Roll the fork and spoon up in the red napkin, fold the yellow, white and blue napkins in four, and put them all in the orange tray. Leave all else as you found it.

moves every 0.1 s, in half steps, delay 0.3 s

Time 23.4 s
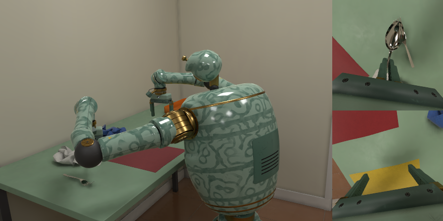C514 R490605643500600500415501553110e562560652 L422618541499600500401499486006e433587473

L573506575501528498500e480498578
L570506577500528500500e483502587
L570508577502530501500e488506591
L567510574503530499500e494500586
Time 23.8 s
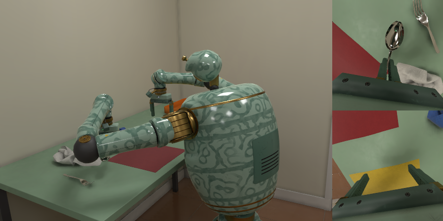C514 R490605643500600500415500553110e562560652 L436619555500600499400500505006e428586489

L563510568501530498500
L554510561500528500500
L546510554502528501500
L537512543503528499500
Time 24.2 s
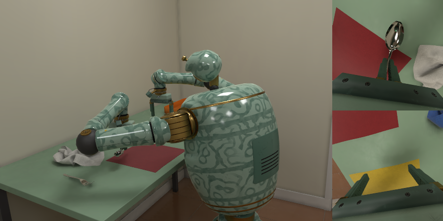C514 R490605643500600500415501553110e562560652 L450621571500600499404500526006e427587507

L530512532501528498500
L520514523500518500500
L515516517502508501500
L513520512502504501500
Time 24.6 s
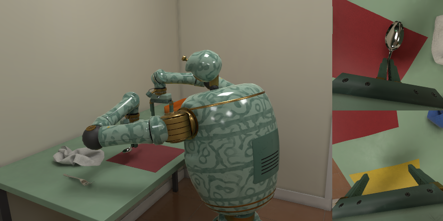C514 R490605643500600500415500553110e562560652 L459624581500600499411500546006e429590520

L510522509500504500500e508528513
L506522506
L505520506500502500500
L503516503
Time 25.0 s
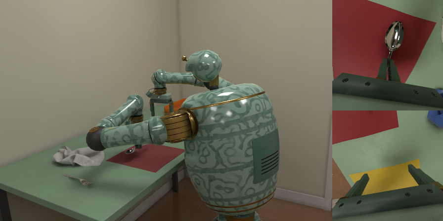C514 R490605643500600500415500553110e562560652 L462628585500600500415500552006e430594523

L502514501
L501512498
L501510498
hold
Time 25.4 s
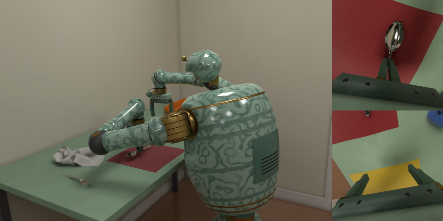C514 R490605643500600500415500553110e562560652 L463632586500600500415500553006e431598524

hold
L501500498500500500510
L501500498500500500509
L500500500500500500514
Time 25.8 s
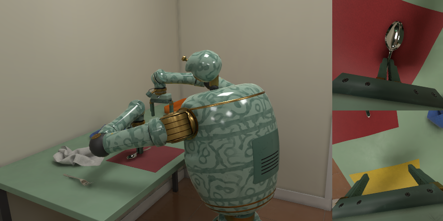C514 R490605643500600500415500553110e562560652 L463634586500600500415500553006e432599524

hold
hold
L503498499
hold
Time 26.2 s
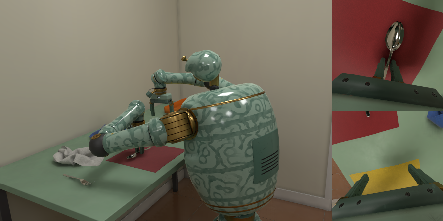C514 R490605643500600500415500553110e562560652 L463634586500600500415500553031e432599524

hold
hold
L499478497
L497456495500496500504
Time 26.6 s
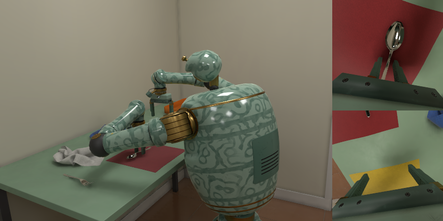C514 R490605643500600500415500553110e562560652 L463634586500600500415500553031e432599524

L495450494
L494460492500492500500
L488472486500482500500
L480478477500470500500
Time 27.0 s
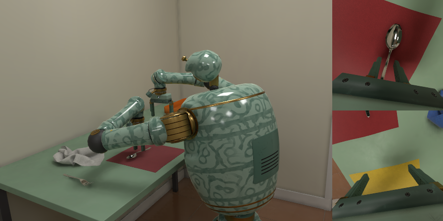C514 R490605643500600500415500553110e562560652 L462626585500600500414500551035e430592524

L471482466500466500500e490482457
L461484456500464500500e490486445
L452486447500462500500e490486432
L447486443500464500500e492484424
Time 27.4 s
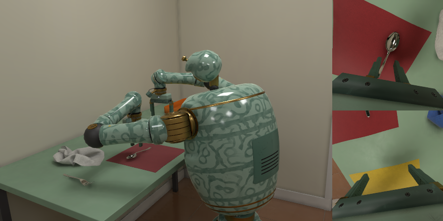C514 R490605643500600500415500553110e562560652 L457622579500600500405500532035e428587518

L441488440500464500500e498484420
L439488435500464500500e503486417
L437492432498464499500
L439494435497464501500
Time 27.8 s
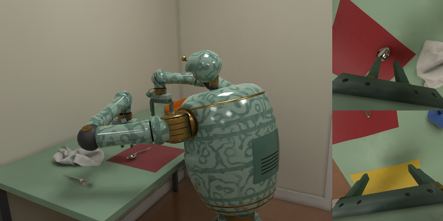C514 R490605643500600500415500553110e562560652 L447619569500600500400500509035e426584502

L441494440499462502500
L447496443499464502500
L451498449500468500500
L452500451500470500500
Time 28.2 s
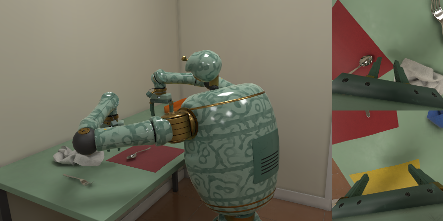C514 R490605643500600500415500553110e562560652 L434618556500600500402500482035e429581486

L454502454500470500500
L456504455499470502500
L459506456499470502500
L457508455498470499500
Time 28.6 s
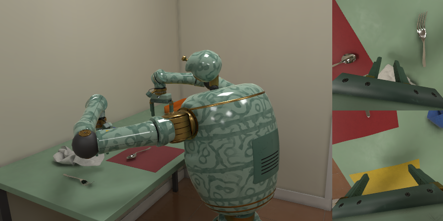C514 R490605643500600500415500553110e562560652 L423618545500600500408500460035e432580475

L459512456500472500500
L459512458499472502500
L459514458499472502500
L460516460500470500500
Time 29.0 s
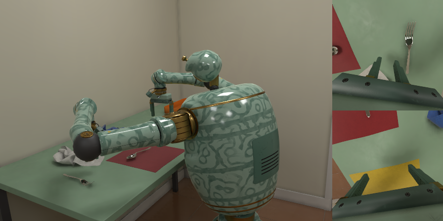C514 R490605643500600500415500553110e562560652 L414620536500600500419500441035e435579468

L460518460500470500500
L463516463499472502500
L478510476499484502500
hold
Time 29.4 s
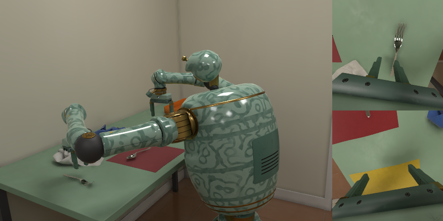C514 R490605643500600500415500553110e562560652 L405624528500600500434500425035e438579463

L501500498500500500500
hold
L500500500
L502510501
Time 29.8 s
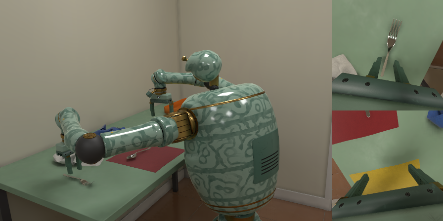C514 R490605643500600500415500553110e562560652 L402625525500600500439500420035e438578462

L501522503500502500497
L499526502
L499524502
L500522500
L500518500500502500500
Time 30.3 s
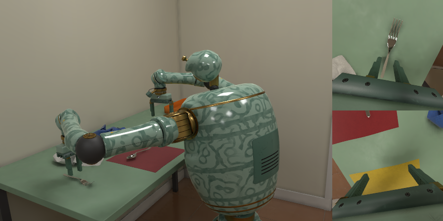C514 R490605643500600500415500553110e562560652 L402629525500600500439500421032e438579462

L502512501
L502508501500502500500
hold
hold
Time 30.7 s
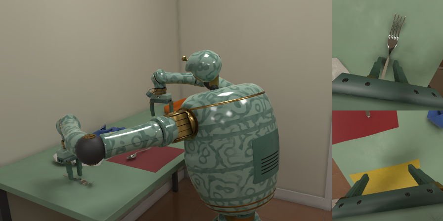C514 R490605643500600500415500553110e562560652 L402633525500600499438500422032e438580462

hold
L501498498500500500489
hold
hold
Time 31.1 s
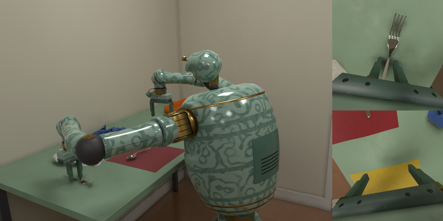C514 R490605643500600500415500553110e562560652 L402634525500600499437500422032e438580463

hold
L500498500501500503490
hold
L502498501500500500500
hold
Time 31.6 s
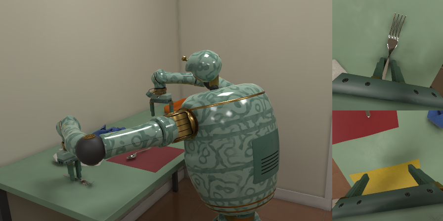C514 R490605643500600500415500553110e562560652 L402634525500600500437500422011e438580462

L500500500500500500490
L501500498
hold
hold
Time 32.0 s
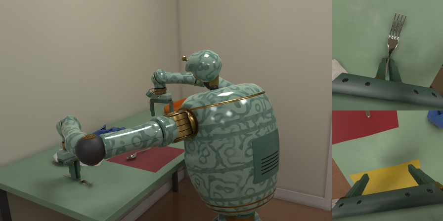C514 R490605643500600500415500553110e562560652 L402634526500600500437500422007e438580462

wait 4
L502484501500502500500
L504468501500506500500
L506462502500506500500
L508466502500506500500
